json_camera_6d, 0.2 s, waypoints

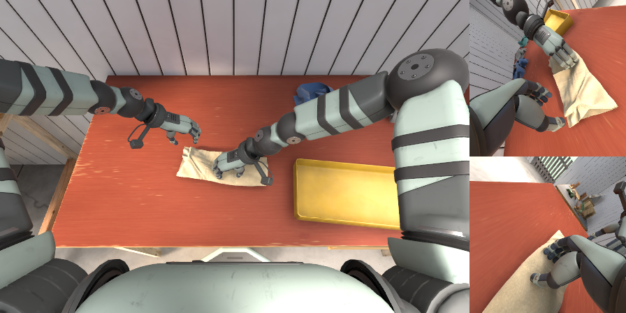R -17 56 688, -1 47 88, -100 -1 -1, 42, tips 13 12 104, 17 67 105, 3 66 105, -11 67 102. L -150 -47 682, 1 46 89, -99 14 -7, 44, tips 12 -11 105, 18 -68 106, 3 -68 105, -11 -68 102. Base. Head 0 62. Camera 1515, 0 -47 -88
{"right": {"position": [-0.017, 0.056, 0.688], "rotation": [-0.003, 0.882, -0.472, -1.000, -0.006, -0.005], "gripper": 0.042, "thumb": [0.013, 0.012, 0.104], "index": [0.017, 0.067, 0.105], "middle": [0.003, 0.066, 0.105], "ring": [-0.011, 0.067, 0.102]}, "left": {"position": [-0.150, -0.047, 0.682], "rotation": [0.157, 0.875, -0.457, -0.988, 0.142, -0.067], "gripper": 0.044, "thumb": [0.012, -0.011, 0.105], "index": [0.018, -0.068, 0.106], "middle": [0.003, -0.068, 0.105], "ring": [-0.011, -0.068, 0.102]}, "base": [0.000, 0.000, 0.000], "head": [0.001, 1.082]}

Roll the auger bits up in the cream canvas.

{"right": {"position": [-0.014, 0.053, 0.682], "rotation": [-0.002, 0.881, -0.474, -1.000, -0.003, -0.002], "gripper": 0.052, "thumb": [0.013, 0.006, 0.104], "index": [0.017, 0.072, 0.105], "middle": [0.004, 0.075, 0.106], "ring": [-0.011, 0.073, 0.102]}, "left": {"position": [-0.150, -0.047, 0.682], "rotation": [0.157, 0.875, -0.457, -0.988, 0.142, -0.067], "gripper": 0.044, "thumb": [0.013, -0.011, 0.105], "index": [0.018, -0.067, 0.106], "middle": [0.003, -0.068, 0.105], "ring": [-0.011, -0.068, 0.102]}, "base": [0.000, 0.000, 0.000], "head": [0.004, 1.080]}
